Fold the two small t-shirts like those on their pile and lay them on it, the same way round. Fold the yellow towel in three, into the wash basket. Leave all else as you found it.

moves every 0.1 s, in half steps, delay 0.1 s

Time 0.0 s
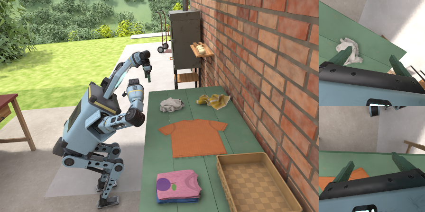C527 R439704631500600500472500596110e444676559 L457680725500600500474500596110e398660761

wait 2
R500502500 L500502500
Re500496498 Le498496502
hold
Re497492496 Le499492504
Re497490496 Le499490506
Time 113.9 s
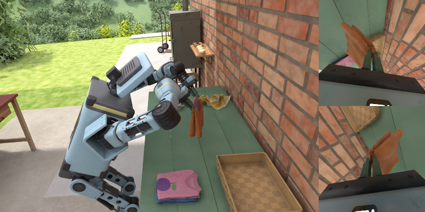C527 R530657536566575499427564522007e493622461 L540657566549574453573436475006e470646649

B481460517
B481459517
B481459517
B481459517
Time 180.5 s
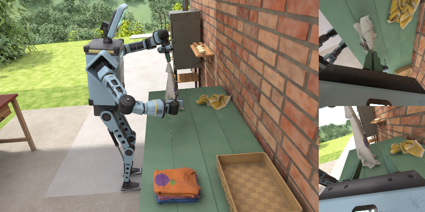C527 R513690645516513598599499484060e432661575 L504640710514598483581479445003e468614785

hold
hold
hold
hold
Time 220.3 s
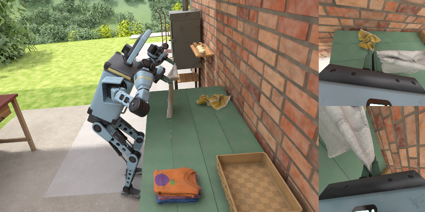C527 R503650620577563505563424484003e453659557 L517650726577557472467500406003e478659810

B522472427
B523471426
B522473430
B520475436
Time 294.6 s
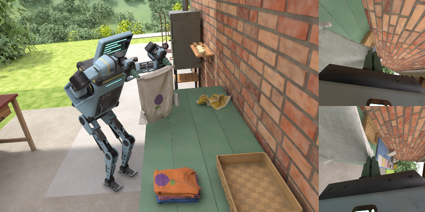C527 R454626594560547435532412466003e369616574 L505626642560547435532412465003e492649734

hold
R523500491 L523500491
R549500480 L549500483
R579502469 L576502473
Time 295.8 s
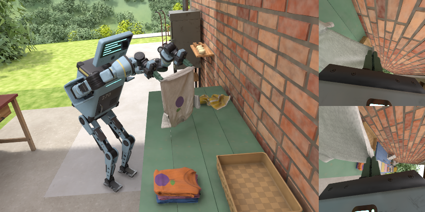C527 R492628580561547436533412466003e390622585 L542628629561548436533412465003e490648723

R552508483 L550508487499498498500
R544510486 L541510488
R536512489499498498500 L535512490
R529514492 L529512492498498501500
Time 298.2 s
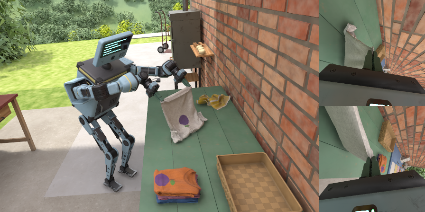C527 R486672597556561444543421457003e394639581 L536672647556561444543421457003e491671747

R465540534506500505500 L465542534507500507500
R465540534506500505500 L465542534507500507500
R467542536507500507500 L465540534507500507500
R467542536507500507500 L465540534507500507500e493502539
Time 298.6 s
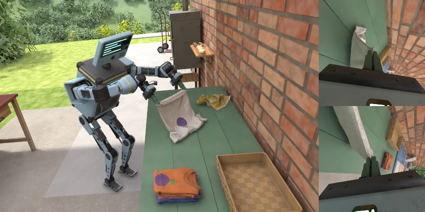C527 R478681605553566447547425453003e394642580 L529681655553566447547425453003e490674755

R467540536507500507500 L465540534507500507500e492502537
R465542537506500508500 L465540537507500507500
R467540536506500508500 L465540534506500508500
R474532528506500505500 L474534528505500507500
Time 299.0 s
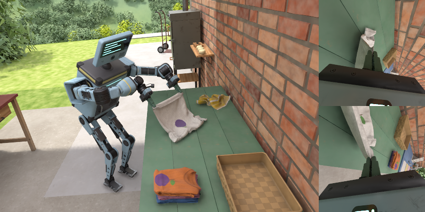C527 R471690613550571450550430450003e395646580 L521689663550571451550430449003e488676763

R481522518505500504500 L481524518
R489512508 L490512510503500500500
L497504502503500500500
L500500500501500502500
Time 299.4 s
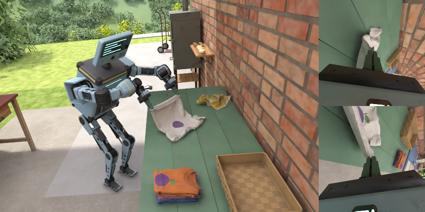C527 R466695617548574453552433448003e395649580 L516695667548574452552432448003e486677767

hold
hold
hold
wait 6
R503486500499500498500 L503484498499500498500
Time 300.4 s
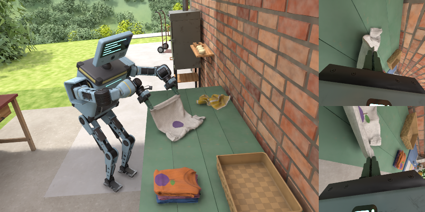C527 R466695617547574453552433447003e395649580 L516695667547574452553433448003e487677767

R504470499498500497500 L505468497498500497500
R505450497495500496500e498464504 L507450495495500496500
R505438494494500495500 L507438495493500493500
R505432494493500493500 L505432497493500493500
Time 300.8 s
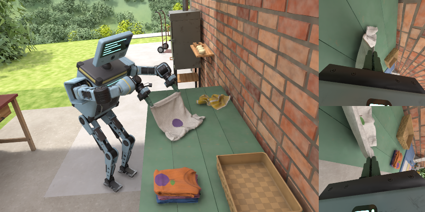C527 R467687616549572451551430449003e395645581 L518687666549572450551430450003e487675766

R505432494491500491500 L504432495493500493500
R504432495491500491500 L502432496493500493500
R502430499493502493500 L502432499493500493500
R498432501494502495500 L500432500493500493500
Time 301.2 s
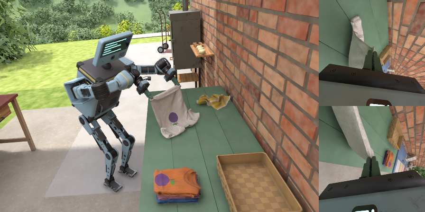C527 R468672615553566447546425454003e394637582 L518672666553566447547425454003e489671764

R497432500494500495500 L497432500493500493500
R497432500493500493500e483446510 L494432499494500495500
R494432499493500493500e478436513 L494432499495500493500
R491430501494500495500e478448511 L493430500494498492500
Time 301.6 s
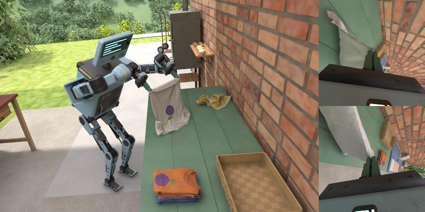C527 R468658615556560443543420457003e392628584 L518658665556561443543421457003e490666762

R488432501494500495500 L490432500493500493500e504468488
R487434499494500495500 L487434499494500495500e504468488
R484432499494500495500 L486432500494500495500e504470488
R483432500495500493500 L483434500494500495500e503470483
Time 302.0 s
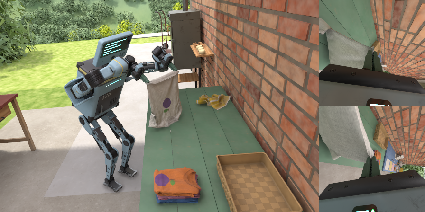C527 R465643615558556441540417461003e388618586 L515643665559555441539417461003e491659759

R483432500494500492500 L483434500494500495500
R486446500494500495500 L484446502494500495500
R490464500 L488462501
R494480499 L496480501
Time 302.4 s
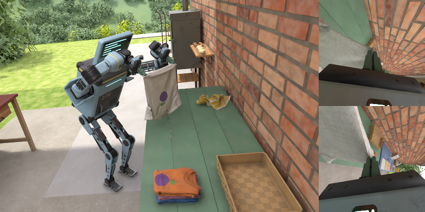C527 R462630615561551439536414464003e383612587 L512630665561551439536414464003e491653756

R499494498499500498500
R500500500 L500500500499500498500
hold
L500500500
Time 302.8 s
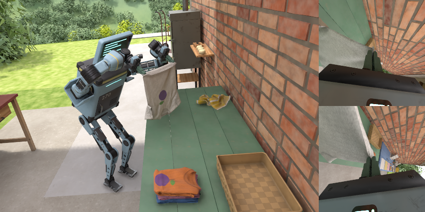C527 R461629615561550439536414465003e383611587 L512628666561550439536414465003e492652755

hold
hold
hold
hold
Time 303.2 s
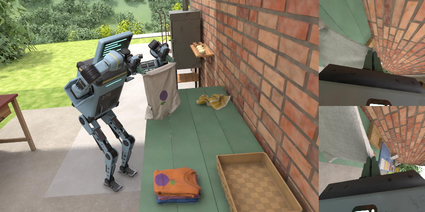C527 R461629615561550439536414465003e383611587 L512628665561550439536413465003e491652755

hold
E500508
E500522
E500531
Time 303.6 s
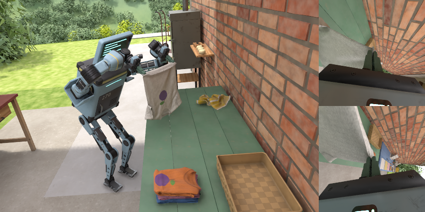C527 R461629615561550439536414465003e383611587 L512628665561550439536413465003e491652755

E500526
hold
hold
hold
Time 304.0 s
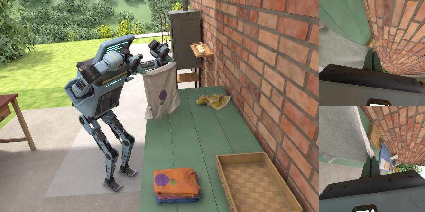C527 R461629615561550439536414465003e383611587 L512628665561550439536413465003e492652755

hold
hold
hold
hold
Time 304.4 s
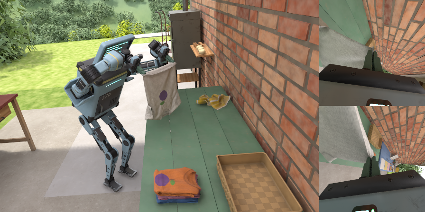C527 R461629615561550439536414465003e383611587 L512628665561550439536413465003e491652755

hold
hold
hold
hold
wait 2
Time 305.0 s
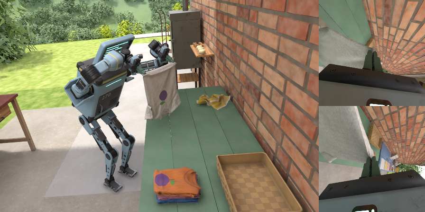C527 R461629615561550439536414465003e383611587 L512628665561550439536413465003e491652755

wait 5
R501516494 L500508493
R501536487 L500518486
R500556483501500502500 L501530480503500500500
R503566483 L502538482
